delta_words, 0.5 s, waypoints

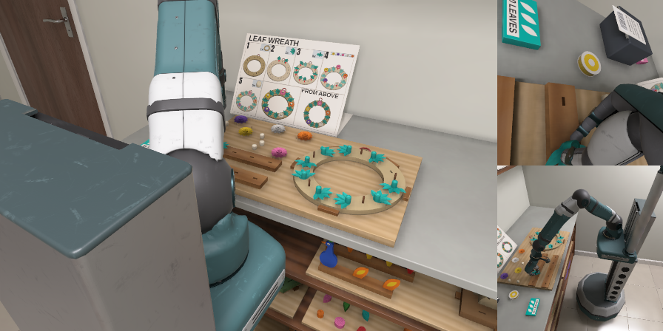R -114 542 944, 17 96 -20, -25 24 94, 2, tips 15 34 125, 16 59 126, 7 44 67. Base. Camera 595, -2 56 83, 100 3 0

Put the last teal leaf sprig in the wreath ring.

R right 15 up 43 near 3 tipnear 1 cw 7 tipleft 2 close 2t501508498i501493498m500501498 B500500500
